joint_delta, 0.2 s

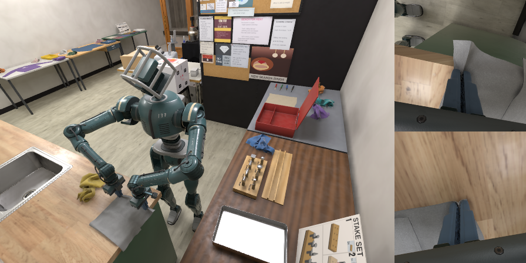R joints 85 39 -113 109 78 -67 -9, 399 -154 74, 0 0 -100, -99 14 0, 3. L joints 83 18 -109 94 82 -70 -20, 423 36 74, 0 -1 -100, 99 -15 0, 3. Torso joints 504. Base. Camera 844 551 1005, -74 -30 -61, -33 94 -7

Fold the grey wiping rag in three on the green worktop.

R500503499512495498511502 L501504499516496499512502 B500500500
